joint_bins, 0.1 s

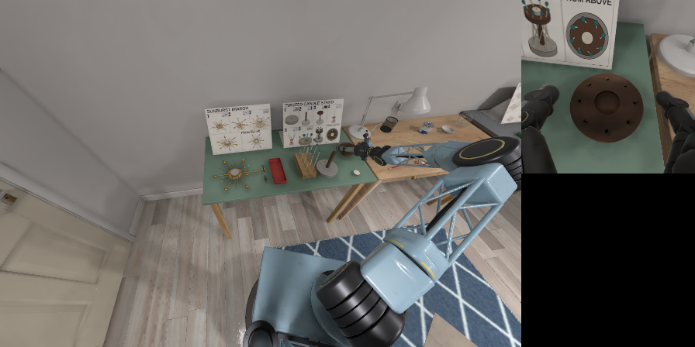R joints 46 68 34 85 -90 -18 122, 960 -220 857, 78 32 -53, 38 -92 0, 135, tips 0 -80 176, 30 125 156, 0 78 178, -30 125 157. Torso joints 521. Base. Camera 13 217 1670, 60 11 -79, 18 -98 0

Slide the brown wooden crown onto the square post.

128 129 128 128 129 128 127 216 128 132 128 128 128 128 128 125 128 128 128 128 128 128 128 128
